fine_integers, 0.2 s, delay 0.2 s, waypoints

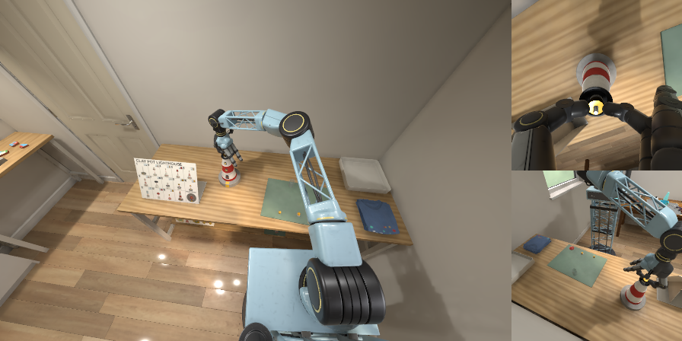R 798 433 266, -1 0 -100, -55 -83 0, 19, tips 0 -23 157, 30 108 170, 0 19 159, -30 110 168. Camera 16 206 1085, 63 2 -78, 3 -100 0
79824,43324,26581,30074,-9062,-130,1916,0,-2341,15677,3034,10791,17032,0,1905,15906,-3034,11035,16805

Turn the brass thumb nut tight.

79854,43344,26599,27985,-14289,-109,483,0,-798,14866,3034,10850,16987,0,-685,14374,-3034,9752,17494
